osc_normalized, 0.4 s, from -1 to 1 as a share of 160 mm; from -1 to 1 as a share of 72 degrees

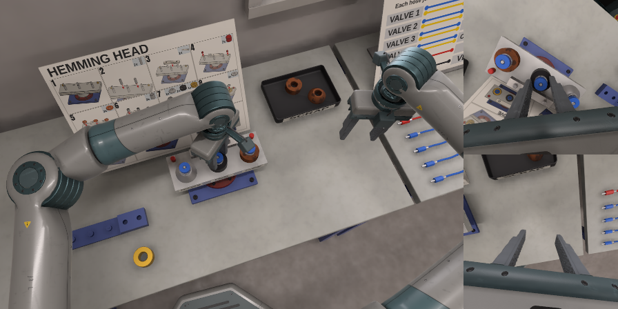R 519 -498 184, 0 0 -100, -27 -96 0, 66. L 557 -142 147, -1 0 -100, -71 71 1, 39. Base. Camera 233 -95 959, 37 -9 -93, -24 -97 0

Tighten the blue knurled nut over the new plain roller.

[0.000, 0.000, 0.000, 0.000, 0.000, 0.000, -0.02, 0.001, 0.000, -0.003, 0.002, -0.003, 0.620, 0.40, 0.000, 0.000, 0.000]
